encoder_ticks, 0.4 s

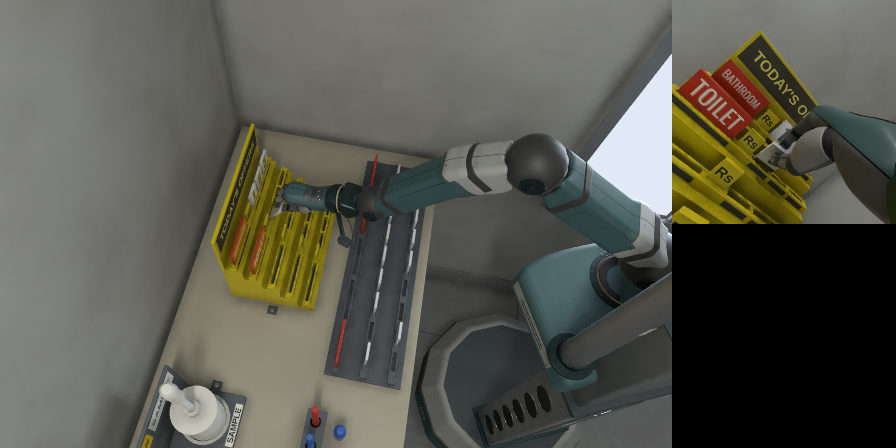R joints -60 51 92 -34 -6, 419 652 169, 33 47 -82, 34 75 57, 0, tips 16 40 124, 17 56 125, 6 45 62. Torso joints 703. Base. Camera -200 691 1245, 45 -13 -88, -22 -98 3
1362,2623,3090,1661,1985,0,16,40,124,17,56,125,6,45,62,703,0,0,2048

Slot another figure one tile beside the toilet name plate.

1359,2618,3002,1892,1986,0,18,49,121,18,47,122,6,45,62,703,0,0,2048
